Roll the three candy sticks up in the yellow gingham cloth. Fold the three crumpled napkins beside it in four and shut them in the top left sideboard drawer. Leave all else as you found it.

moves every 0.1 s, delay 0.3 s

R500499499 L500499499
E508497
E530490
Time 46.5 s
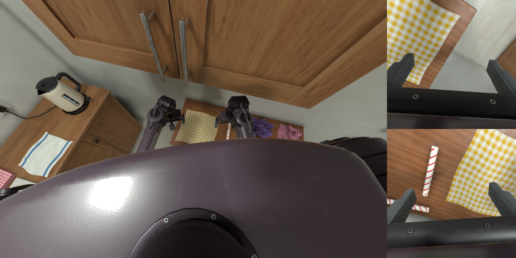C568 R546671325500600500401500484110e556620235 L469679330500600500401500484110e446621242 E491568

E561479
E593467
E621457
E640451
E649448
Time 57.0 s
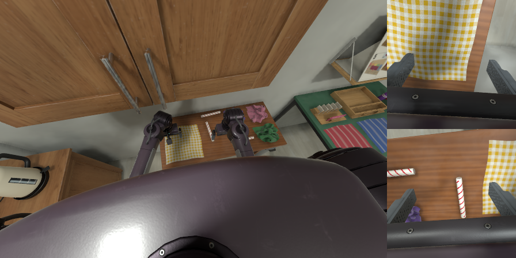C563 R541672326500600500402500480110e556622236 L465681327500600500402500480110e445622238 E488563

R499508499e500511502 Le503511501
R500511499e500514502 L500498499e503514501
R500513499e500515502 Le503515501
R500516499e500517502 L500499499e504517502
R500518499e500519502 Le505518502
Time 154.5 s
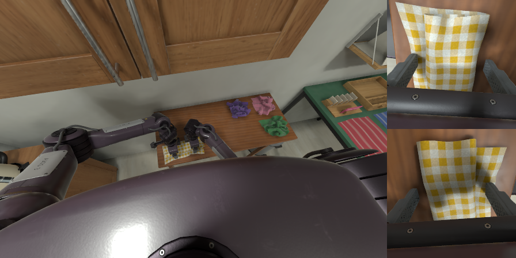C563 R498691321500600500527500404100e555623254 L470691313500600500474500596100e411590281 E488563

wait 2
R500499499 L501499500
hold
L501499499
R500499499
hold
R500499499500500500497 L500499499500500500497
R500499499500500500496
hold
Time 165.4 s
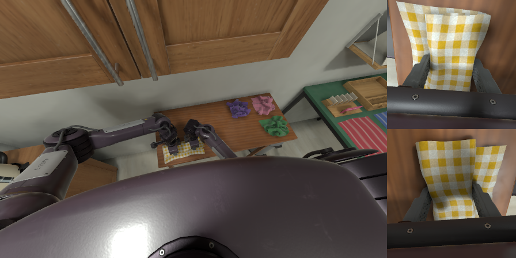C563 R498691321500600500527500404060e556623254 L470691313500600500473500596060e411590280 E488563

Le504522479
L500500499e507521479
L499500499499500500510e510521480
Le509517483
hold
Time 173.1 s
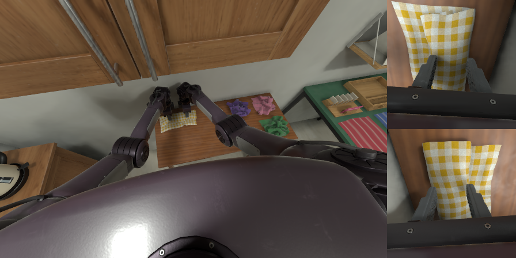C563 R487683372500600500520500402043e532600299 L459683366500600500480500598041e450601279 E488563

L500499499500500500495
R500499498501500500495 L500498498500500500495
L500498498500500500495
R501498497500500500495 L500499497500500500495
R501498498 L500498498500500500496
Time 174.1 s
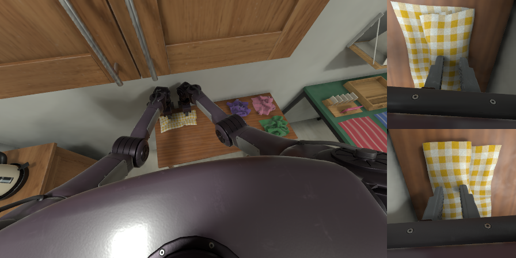C563 R487683372500600500520500402023e532600299 L459683367500600500480500598022e450601280 E488563

R500505499 L500505498
R500506499 L499505498
R500505499 L499505498
R501504498 L500504498
R502501496500500500497 L501501496
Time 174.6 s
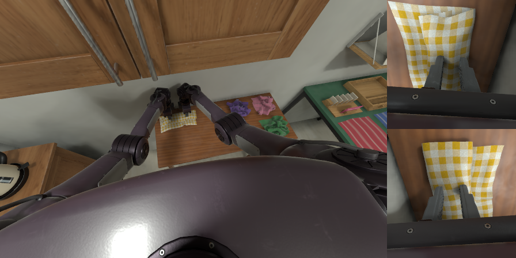C563 R487686373500600500521500402023e531598301 L459686367500600500480500598022e450599282 E488563

R502502494 L501501493
R503502492 L501502491
R503502490 L501502490
R504502488 L501502488
R504502486 L501502486
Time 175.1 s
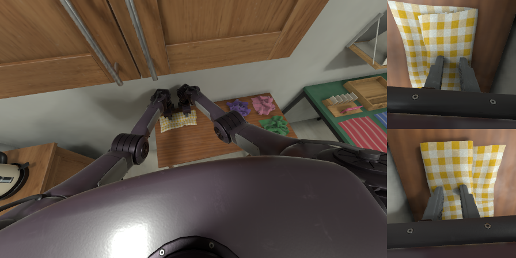C563 R487687373500600500521500402021e531598302 L459687366500600500480500598022e450599282 E488563

R504502484 L501502484
R504502483 L502502483
R505502482 L502502483
R505502481 L502502482
R505502479 L503503480
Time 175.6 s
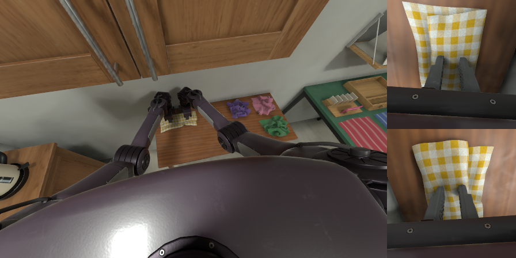C563 R488687366500600500521501402021e535606294 L460687360500600500480500598022e450607273 E488563

R505502478 L503502479
R506502477 L503502477
R505501478 L503502478
R504502484 L502501485
R502502493
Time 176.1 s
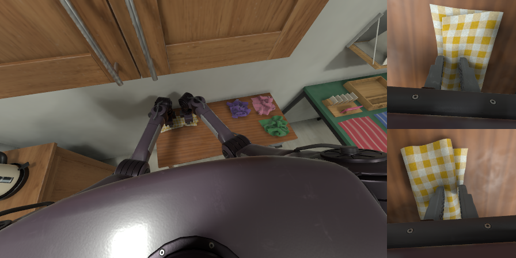C563 R490687356499600501520501402021e540614284 L462687351500600500480500598022e449614262 E488563

hold
hold
hold
R501497498 L500497498
R501491498 L500492498
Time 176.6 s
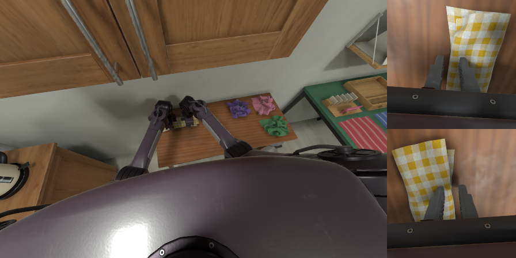C563 R491687353500600500521500402020e541616281 L463687348500600500480500598022e449616259 E488563

R500489499 L499490500
R500491500 L499491500
R499494504 L499494503
R498497509 L499497507
R497498514 L497498514
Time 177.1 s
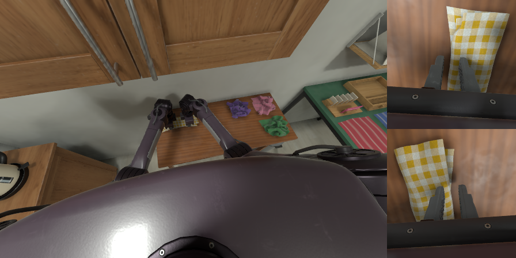C563 R491684353500600500520500402020e541616280 L463684348500600500480500598022e449616259 E488563

R496498520 L496498519
R495499525 L495499523
R495499525 L495499524
R497498515 L497498515
hold
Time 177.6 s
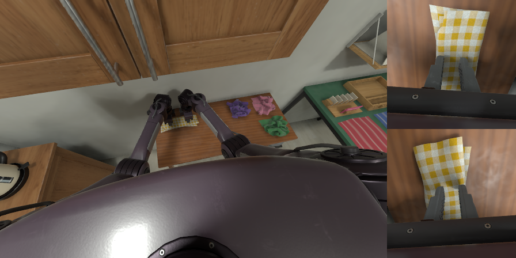C563 R490683361500600500520500402020e538612286 L461683355500600500480501598022e449613265 E488563

hold
hold
hold
hold
R500500500 L499500500
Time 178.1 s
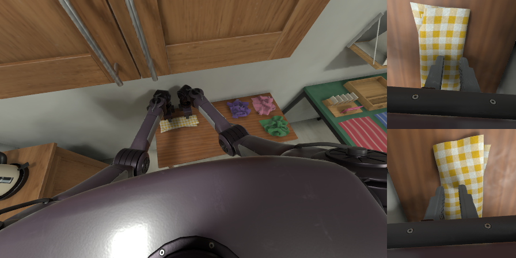C563 R488683366500600500520500402020e536607293 L460683360500600500480500598022e449608272 E488563

R500500500
L500499499
hold
hold
hold
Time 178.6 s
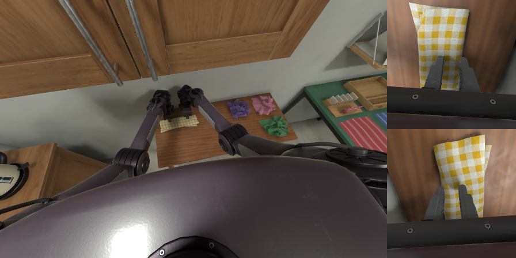C563 R488683367500600500520500402020e536607293 L460683361500600500480500598022e449608272 E488563

R500501500 L500502499
R500504501 L499504500
R500505501 L499504500
R500504500 L500504500
R501504499 L500504499
R501504499 L500504499
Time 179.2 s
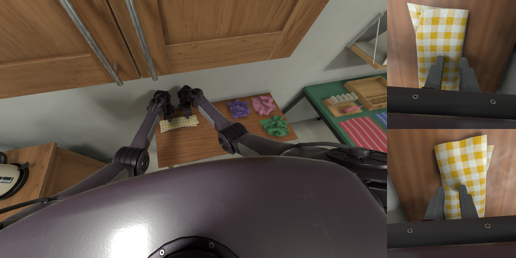C563 R488685367500600500520500402020e535606294 L460684361500600500480500598022e449607273 E488563

R500504499 L500504499
R500503498 L500503498
R501502496 L501502496
R502502494 L501502494
R502502492 L501502492
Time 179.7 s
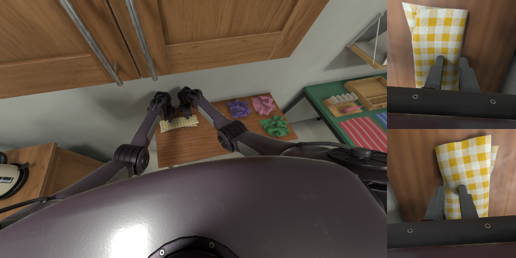C563 R488687368500600500521500402020e534604296 L460687362500600500480500598022e449605275 E488563

R502502490 L501502490
R503502489 L501502488
R503502488 L501502487
R503502486 L502503486
R504502485 L502503486
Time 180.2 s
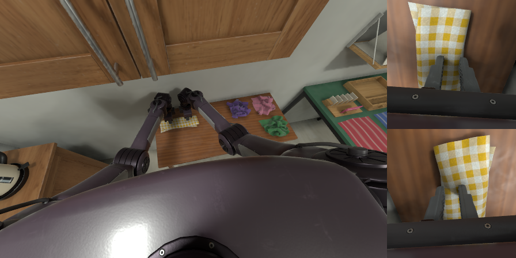C563 R489687365500600500520500402020e536607293 L461687359500600500480500598022e449608271 E488563

R504502485 L502503484
R504502483 L502503482
R504503482 L502503481
R504503481 L503504480
R505502479 L503503479
